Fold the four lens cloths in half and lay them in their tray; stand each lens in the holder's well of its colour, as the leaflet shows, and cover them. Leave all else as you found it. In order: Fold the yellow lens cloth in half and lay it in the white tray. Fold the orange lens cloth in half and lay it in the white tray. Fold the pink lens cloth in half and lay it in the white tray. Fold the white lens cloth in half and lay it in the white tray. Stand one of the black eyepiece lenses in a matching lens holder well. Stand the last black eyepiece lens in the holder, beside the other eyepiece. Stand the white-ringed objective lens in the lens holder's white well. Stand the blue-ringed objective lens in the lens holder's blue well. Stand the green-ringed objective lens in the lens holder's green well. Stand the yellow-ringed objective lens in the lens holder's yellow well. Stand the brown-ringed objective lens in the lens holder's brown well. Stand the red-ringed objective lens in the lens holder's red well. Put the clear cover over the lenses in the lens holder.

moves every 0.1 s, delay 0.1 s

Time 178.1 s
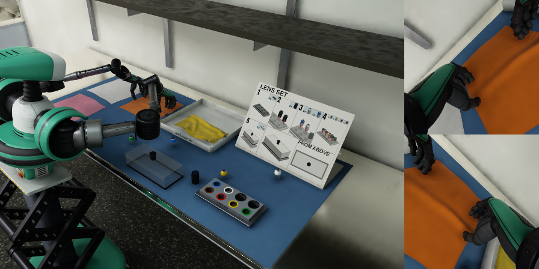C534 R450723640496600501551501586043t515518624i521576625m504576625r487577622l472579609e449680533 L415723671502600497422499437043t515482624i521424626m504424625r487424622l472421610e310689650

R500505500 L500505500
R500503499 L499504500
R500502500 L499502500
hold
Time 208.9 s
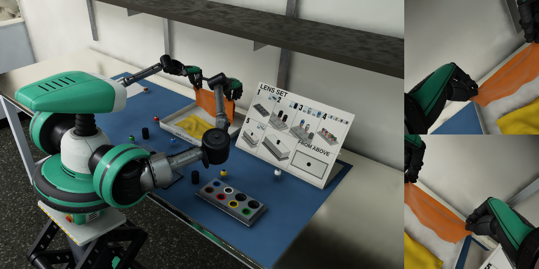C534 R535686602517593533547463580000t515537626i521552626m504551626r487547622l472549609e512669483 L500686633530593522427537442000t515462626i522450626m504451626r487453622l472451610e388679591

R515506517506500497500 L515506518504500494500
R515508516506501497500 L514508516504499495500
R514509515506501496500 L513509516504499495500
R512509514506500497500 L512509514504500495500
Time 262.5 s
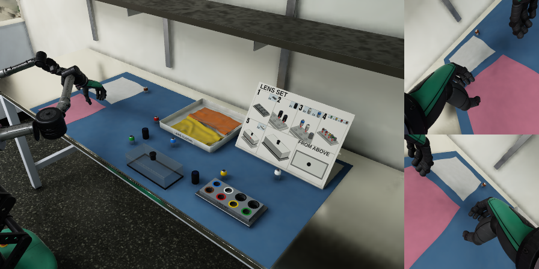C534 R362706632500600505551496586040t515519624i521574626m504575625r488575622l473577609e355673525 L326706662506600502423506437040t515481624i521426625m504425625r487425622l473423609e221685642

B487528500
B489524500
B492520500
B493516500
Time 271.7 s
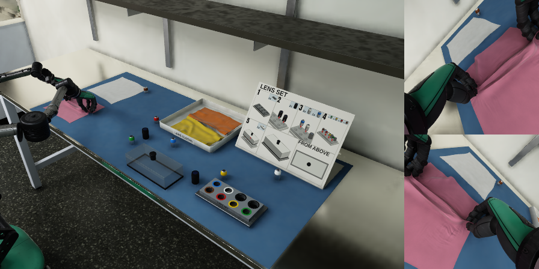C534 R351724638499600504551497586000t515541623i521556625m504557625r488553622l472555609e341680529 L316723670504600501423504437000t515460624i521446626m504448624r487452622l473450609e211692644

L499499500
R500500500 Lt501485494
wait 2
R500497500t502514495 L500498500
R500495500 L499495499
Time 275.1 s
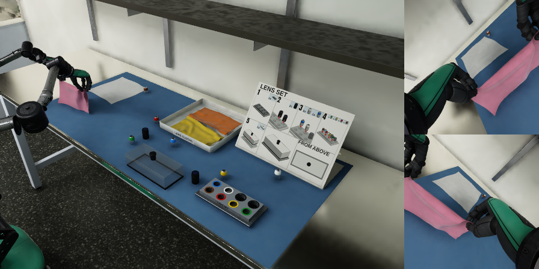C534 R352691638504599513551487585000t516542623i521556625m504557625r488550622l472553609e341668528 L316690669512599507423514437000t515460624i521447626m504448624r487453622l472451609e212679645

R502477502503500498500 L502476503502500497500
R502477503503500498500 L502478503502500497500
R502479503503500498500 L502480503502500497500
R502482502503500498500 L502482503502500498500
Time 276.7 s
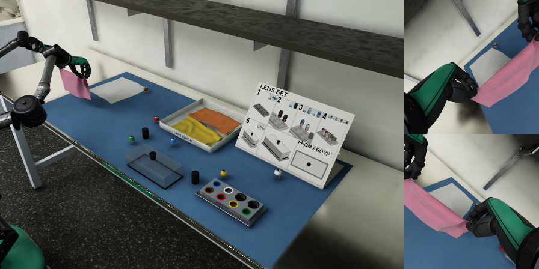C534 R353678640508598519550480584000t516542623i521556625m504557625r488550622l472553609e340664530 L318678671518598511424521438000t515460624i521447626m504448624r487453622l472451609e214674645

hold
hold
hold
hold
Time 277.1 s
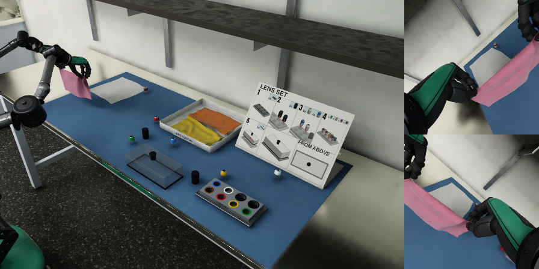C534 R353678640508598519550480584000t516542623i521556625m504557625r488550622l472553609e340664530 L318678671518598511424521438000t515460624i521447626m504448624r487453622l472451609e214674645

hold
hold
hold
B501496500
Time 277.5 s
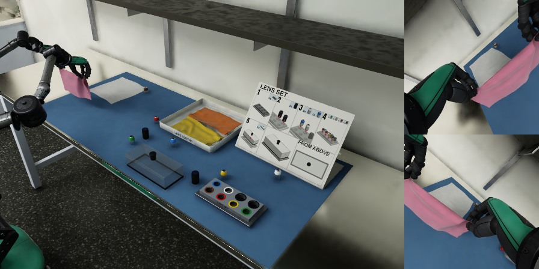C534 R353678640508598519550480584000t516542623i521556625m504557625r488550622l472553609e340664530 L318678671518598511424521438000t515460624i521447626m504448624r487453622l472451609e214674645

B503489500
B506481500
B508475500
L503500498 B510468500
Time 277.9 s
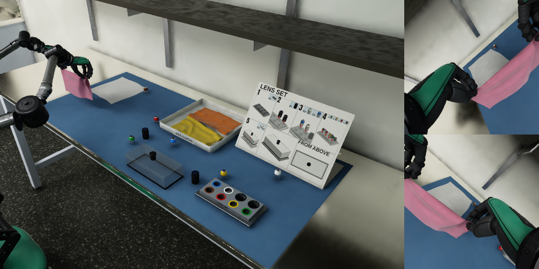C534 R361678637508598519550480584000t516542623i521556625m504557625r488550622l472553609e346664527 L325678668518598511424521438000t515460624i521447626m504448624r487453622l472451609e220674642

B511462500
R500499499501500500500 B513455500
B515450500
B517445500
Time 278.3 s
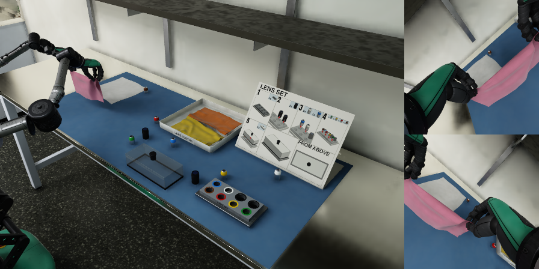C534 R378678629508598520550479584000t516542623i521556625m504557625r488550622l472553609e363664519 L342677660518598511424521438000t515460624i521447626m504448624r487453622l472451609e236674635

B518440500
B519436500
B520432500
B521430499
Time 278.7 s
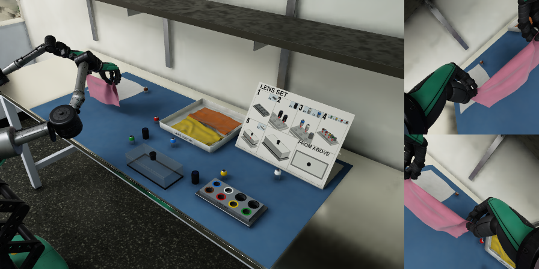C534 R403678618508598519550479584000t516542623i521556625m504557625r488550622l472553609e387664508 L367678649518598511424521438000t515460624i521447626m504448624r487453622l472451609e260674624

B522427500
B523426500
B523424500
B523424499
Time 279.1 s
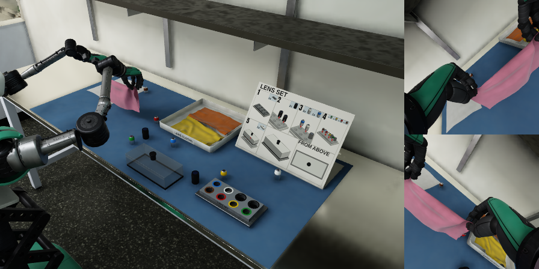C534 R432678605508598519550479584000t516542623i521556625m504557625r488550622l472553609e415664496 L396678636518598511424521438000t515460624i521447626m504448624r487453622l472451609e289674611

B522424500
B522426500
B522428500
B521430500
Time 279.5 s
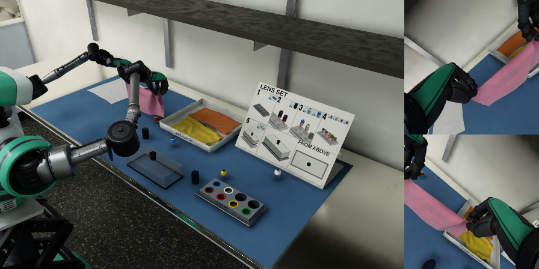C534 R457678593508598520550479584000t516542623i521556625m504557625r488550622l472553609e444664483 L421677624518598511424521438000t515460624i521447626m504448624r487453622l472451609e317674598

B520433500
B519437500
B518441499
B516445500
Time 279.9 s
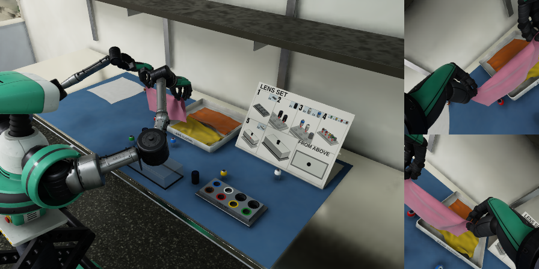C534 R482678582508598520550479584000t516542623i521556625m504557625r488550622l472553609e468664472 L446678613518598511424521438000t515460624i521447626m504448624r487453622l472451609e342674587

B515451500
B513457500
B511463500
B509469500
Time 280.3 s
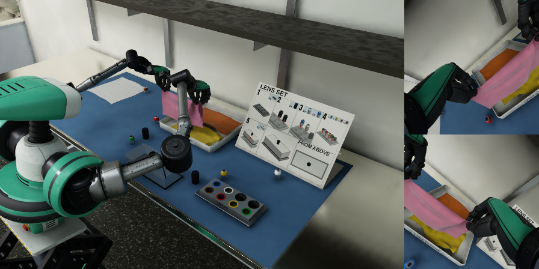C534 R499678574508598520550479584000t516542623i521556625m504557625r488550622l472553609e485664464 L463678606517598511424521438000t515460624i521447626m504448624r487453622l472451609e359674579

B507476500
B505482500
B503489500
hold
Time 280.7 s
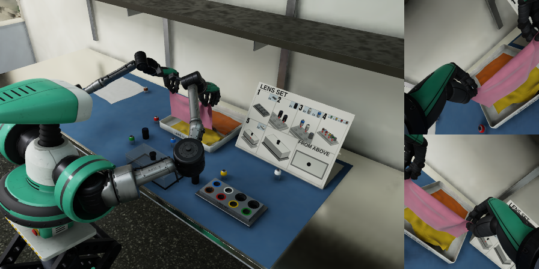C534 R506678571508598520550479584000t516542623i521556625m504557625r488550622l472553609e493664460 L471678602517598511424521438000t515460624i521447626m504448624r487453622l472451609e366674576

hold
hold
hold
hold
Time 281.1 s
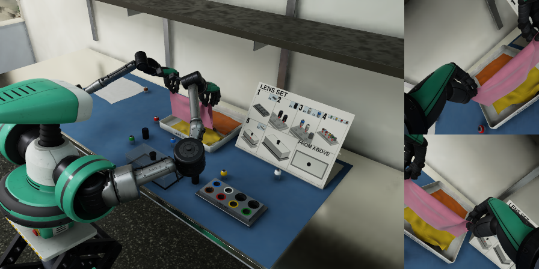C534 R506678571508598519550479584000t516542623i521556625m504557625r488550622l472553609e493664460 L470677602518598511424521438000t515460624i521447626m504448624r487453622l472451609e366674576

hold
hold
hold
hold
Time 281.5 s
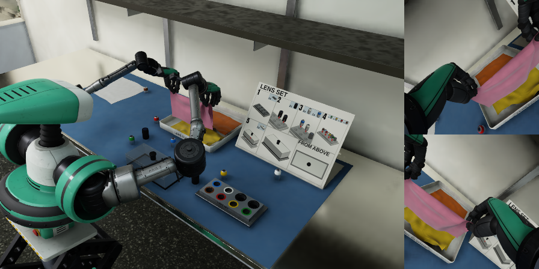C534 R506678571508598519550479584000t516542623i521556625m504557625r488550622l472553609e493664460 L470678602518598511424521438000t515460624i521447626m504448624r487453622l472451609e366674576

R503500502501500499500 L503500502501500499500
R506500505502500499500 L506500505502500498500
R509501508503500498500 L509501508502500498500
R510501510503500498500 L510501510502500497500
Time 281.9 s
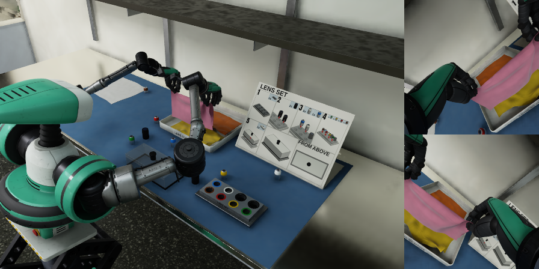C534 R509678573510597522550476583000t516542623i521556625m504557625r488550622l472553609e493664461 L473678605520597513425524439000t515460624i521447626m504448624r487453622l472451609e367674576

R512501512504500497500 L512501511503500496500
R513502513505500497500 L514502512504500495500
R515503514505500497500 L515503514504500495500
R515504514506500497500 L515504514504500495500
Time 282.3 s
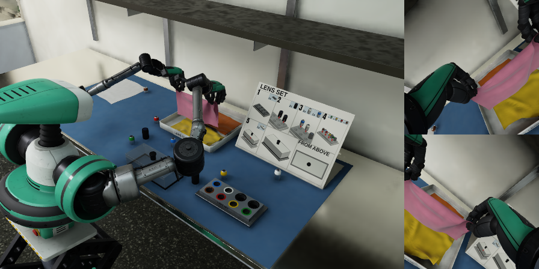C534 R514679578513595527549470582000t516542623i521556625m504557625r488550622l472553609e492666464 L478678609525595517426530440000t515460624i521447626m504448624r487453622l472451609e370675574

R514504515506500496500 L514504515504500495500
R514505515506500496500 L514505516504500495500
R514505515506500496500 L513505516505500495500
R514507515506500497500 L513507515505500495500
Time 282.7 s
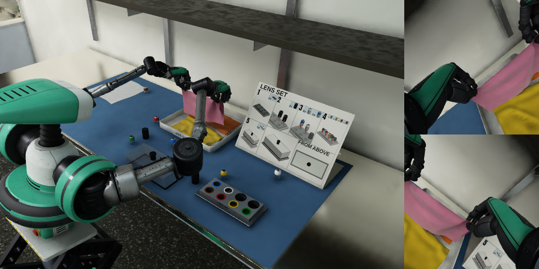C534 R520681585518592535547460579000t516542623i521556625m504557625r488550622l472553609e490668467 L485680617532592523428539442000t515460624i521447626m504448624r487453622l472451609e374677573

R513508514506501497500 L512509514504500495500
R512509513505501497500 L511510513503500495500
R510509512505500497500 L510509512504499495500
R509509510504500497500 L508508510504499496500
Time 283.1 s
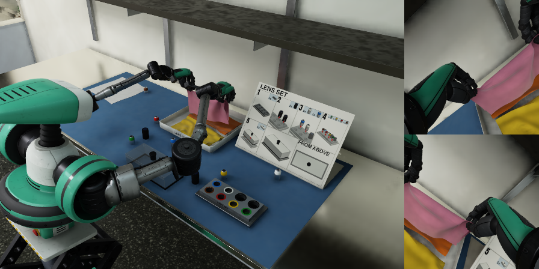C534 R525685590521589541546454576000t516542623i521556625m504557625r488550622l472553609e489671470 L489684622537589527431546444000t515460624i521447626m504448624r487453622l472451609e376679572

R507507508504500498500 L507508508503500497500
R506505506503500498500 L505506506502500497500
R503503503 L503503504
hold
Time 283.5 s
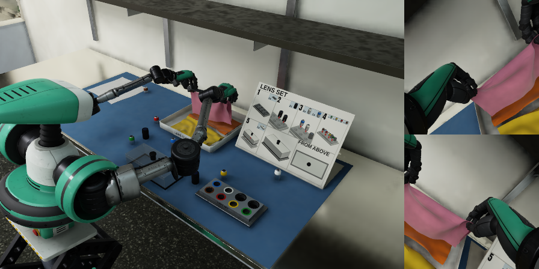C534 R527687593523587544544450575000t516542623i521556625m504557625r488550622l472553609e488672472 L492686624540587530433550445000t515460624i521447626m504448624r487453622l472451609e377681571

hold
hold
hold
hold
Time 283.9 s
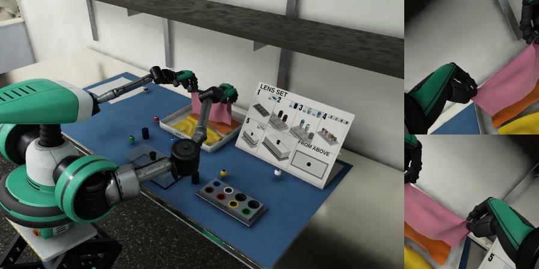C534 R527687593523587544544450575000t516542623i521556625m504557625r488550622l472553609e488672472 L492686624540587530433550445000t515460624i521447626m504448624r487453622l472451609e378681571

hold
hold
hold
hold
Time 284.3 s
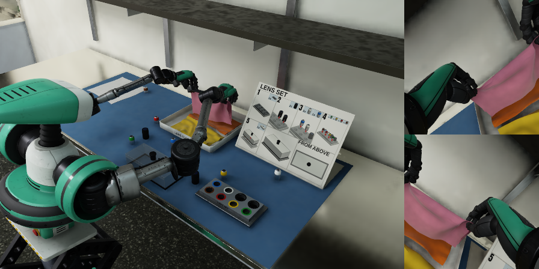C534 R527687593523587544544450575000t516542623i521556625m504557625r488550622l472553609e488672472 L492686624540587530433550445000t515460624i521447626m504448624r487453622l472451609e378681571

hold
hold
hold
R498499498 L498498497
R496500496 L496497495
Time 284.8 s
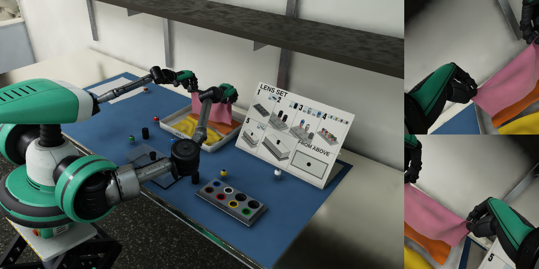C534 R527687593523587544544450575000t516542623i521556625m504557625r488550622l472553609e488672472 L492686624540587530433550445000t515460624i521447626m504448624r487453622l472451609e377681571

R495501494 L494499494
R495502494 L494501494e491501505
R495504495 L494505494
R497507496 L494506494
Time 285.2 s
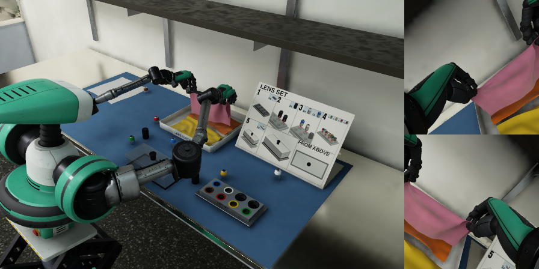C534 R525688591524587544544450574000t516542623i521556625m504557625r488550622l472553609e490673469 L489687622540586530433550445000t515460624i521447626m504448624r487453622l472451609e374681573

R498508497 L495509494
R498509498 L495510494
R498509498 L496511495
R498510497 L497511497
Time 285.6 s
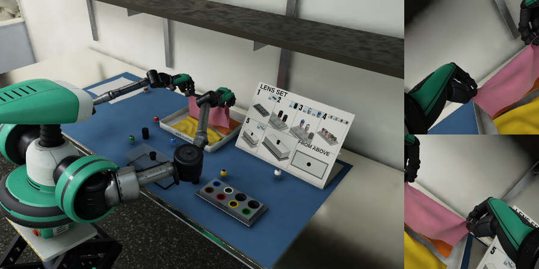C534 R525691590524587544544450575000t516542623i521556625m504557625r488550622l472553609e491675467 L488690619541586530433550445000t515460624i521447626m504448624r487453622l472451609e371685574

R497511496 L498510499
R497511496 L499510499
R496510496 L500511500
R496510496 L501511500
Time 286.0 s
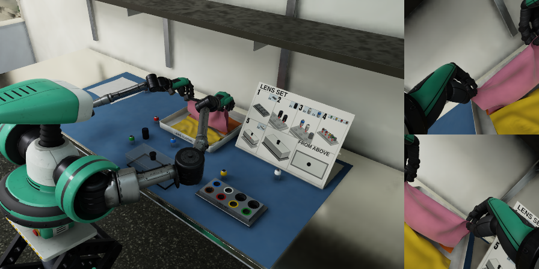C534 R523696589523587544544450575000t516542623i521556625m504557625r488550622l472553609e492677465 L487695619540587529433550445000t515460624i521447626m504448624r487453622l472451609e369687574

R496511495 L500511500
R496511495 L498511498
R495511495 L496511496
R495511494 L495510494
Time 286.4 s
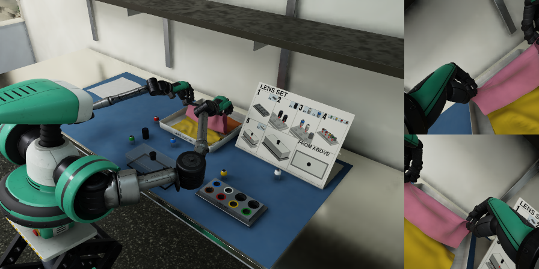C534 R522701587524587544544450574000t516542623i521556625m504557625r488550622l472553609e493680462 L487700618540587529433550445000t515460624i521447626m504448624r487453622l472451609e368690574

R494510493 L494510493
R494509493 L493510493
R494509493 L494509493
R495508494 L495507494
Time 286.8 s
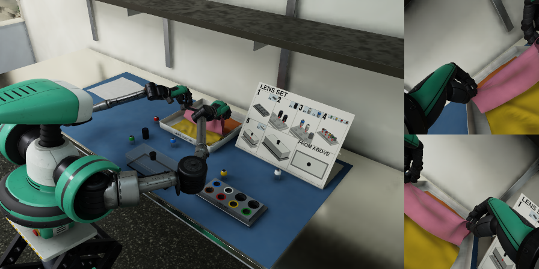C534 R520704584524586544544450574000t516542623i521556625m504557625r488550622l472553609e494682459 L485703616541587529433550445000t515460624i521447626m504448624r487453622l472451609e365693574

R497504496 L497504496
R499501498
hold
hold
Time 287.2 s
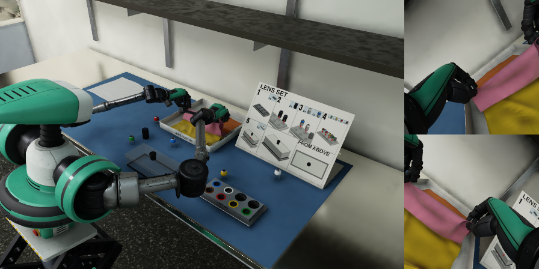C534 R518706583523587544544450575000t516542623i521556625m504557625r488550622l472553609e494683458 L483705615540587529433550445000t515460624i521447626m504448624r487453622l472451609e364693575

hold
hold
hold
L500499500
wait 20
R498500498 L498498498
R497500496 L496497495
R495499494 L494497493e493498503
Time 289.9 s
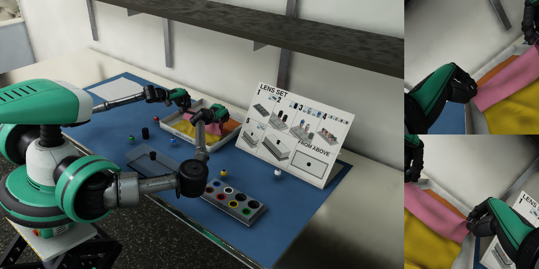C534 R518706582523587544544450575000t516542623i521556625m504557625r488550622l472553609e494683458 L483705614541587529433550445000t515460624i521447626m504448624r487453622l472451609e363693575

R494499493 L492497492e491498503
R493500492 L492498492
R493501492 L492498491
R493502493 L492500491
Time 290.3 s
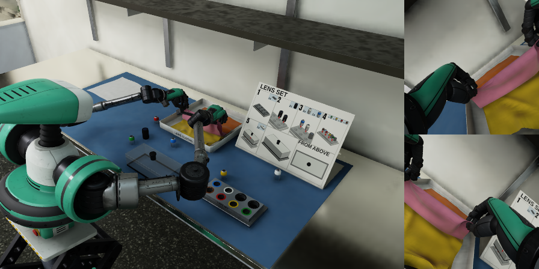C534 R515706579524586544544450574000t516542623i521556625m504557625r488550622l472553609e495683455 L480704611541587529433550445000t515460624i521447626m504448624r487453622l472451609e360693576

R494502494 L492501491
R495501494 L493502492
R495501494 L494501494
R497501496 L497500496
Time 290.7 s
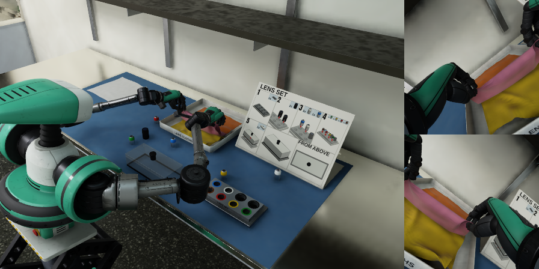C534 R513707577523586544544450574000t516542623i521556625m504557625r488550622l472553609e496684452 L477705608540587529433550445000t515460624i521447626m504448624r487453622l472451609e357695576

L499500498
hold
hold
hold
hold
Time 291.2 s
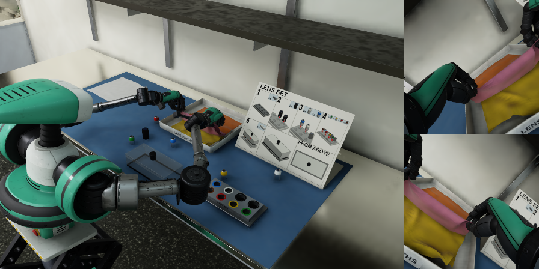C534 R513707577523587544544450575000t516542623i521556625m504557625r488550622l472553609e496684452 L477705607540587529433550445000t515460624i521447626m504448624r487453622l472451609e357695576

R499501499499500501500 L499502499500500501500
R498503498498500501500 L498505498499500502500
R497506496497500502500 L497508496498500503500
R496508496496500502500 L496510496497500503500
R496510495496500502500 L496512495497500504500
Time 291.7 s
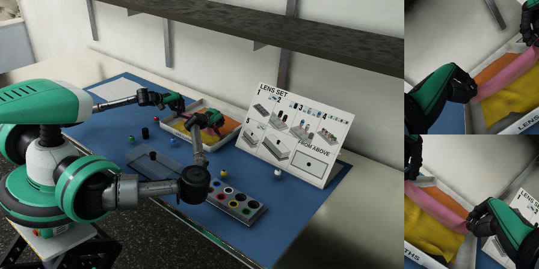C534 R512710575521589541545454576000t516542623i521556625m504557625r488550622l472553609e496684452 L476708606537589527431546444000t515460624i521447626m504448624r487453622l472451609e356695576

R495511495496500502500 L496513496497500504500
R495512495496500503500 L496512495497500504500
R495511495496500503500 L496511496497500504500
R496509496495500503500 L497510496497500504500
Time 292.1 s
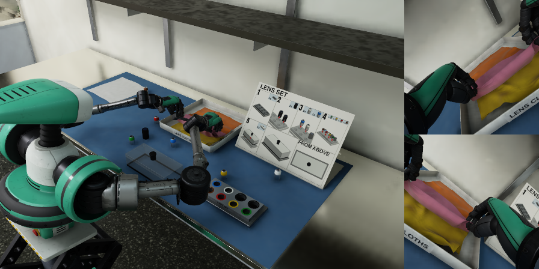C534 R510714573518591536547460579000t516542623i521556625m504557625r488550622l472553609e496684451 L474713604532592523429540442000t515460624i521447626m504448624r487453622l472451609e356696576

R497508496495500502500 L497509496497500504500
R497505497496500502500 L498506497497500503500
R498504498 L498504498498500502500
R499501499499500501500
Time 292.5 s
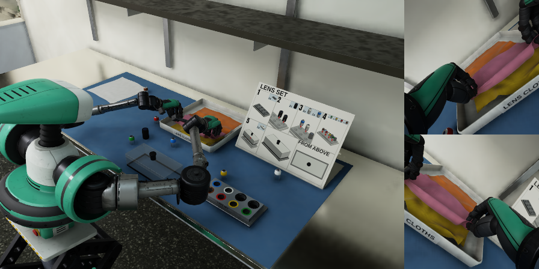C534 R509717572516594531548465581000t516542623i521556625m504557625r488550622l472553609e496684452 L473716603529594520427535441000t515460624i521447626m504448624r487453622l472451609e357696576

hold
hold
hold
R499500500499500501500 L500500500499500502500
R499500500497500502500t501509497i499493498m501496499r500502500l500502500 L500500500497500503500t501489496i499508497m501501500r500498500l500498500
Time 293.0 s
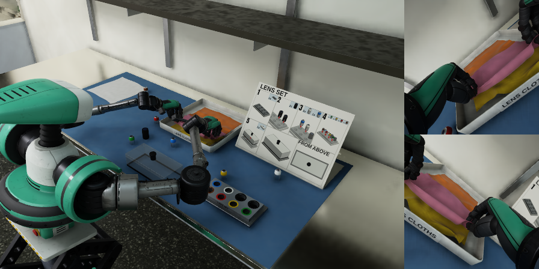C534 R509718572515594530548466581000t516542623i521556625m504557625r488550622l472553609e496684452 L473716603527594519427533441000t515460624i521447626m504448624r487453622l472451609e357696576

R499499499495500503500t500498500i500501499m500502500r500507500l500506500 L500500499496500504500t500501499i500498499m500494501r500494499l499490501e506492501
R499499498493500504500t499494501i500502500m500501500r500507500 L499499498495500505500t500503501i500497500m500495501r501494499l500492500
R498499497492500505500t499487501i500508500m500508500r500512500l500508500 L498499497494500508500t500509501i500490500m500490501r500490500l500487500
R497499497490500506500t500493500i500504500m500502500r500504500l500505500 L497499496493500509500t500506501i500495500m500497500l501495499
